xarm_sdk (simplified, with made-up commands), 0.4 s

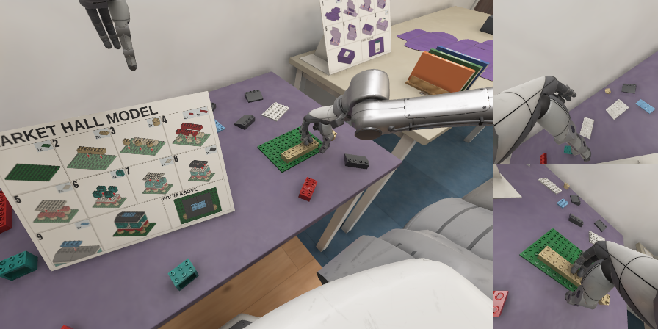R 440 -493 43, -11 -2 -99, 99 5 -11, 37, tips 14 21 134, 25 74 134, 6 74 132, -11 43 71. L 678 -102 324, 0 0 -100, -100 0 0, 104, tips 9 10 133, 25 -112 135, 6 -113 135, -11 -113 131. Base. Camera 117 -42 538, 56 -36 -75, -54 -84 0
right.set_servo_cartesian([440.1, -492.7, 43.4, -173.4, 0.6, 93.1])
right.set_gripper_position(301)
right.move_thumb(13.8, 21.4, 133.8)
right.move_index(24.8, 74.0, 134.3)
right.move_middle(6.4, 74.5, 131.8)
right.move_ring(-10.9, 43.2, 71.3)
left.set_servo_cartesian([678.2, -102.2, 324.4, 180.0, 0.1, -90.0])
left.set_gripper_position(850)
left.move_thumb(8.8, 9.9, 133.1)
left.move_index(24.9, -112.5, 134.8)
left.move_middle(6.5, -112.6, 135.3)
left.move_ring(-11.4, -113.3, 131.3)
base.move(0.0, 0.0, 0.0)

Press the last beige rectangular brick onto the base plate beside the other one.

right.set_servo_cartesian([434.2, -494.1, 31.0, -171.7, 0.2, 92.8])
right.set_gripper_position(443)
right.move_thumb(13.5, 21.4, 133.8)
right.move_index(27.1, 91.4, 136.3)
right.move_middle(7.6, 92.4, 140.0)
right.move_ring(-10.9, 43.2, 71.4)
left.set_servo_cartesian([679.5, -103.2, 323.8, 180.0, 0.1, -89.9])
base.move(-0.1, 0.0, 0.0)
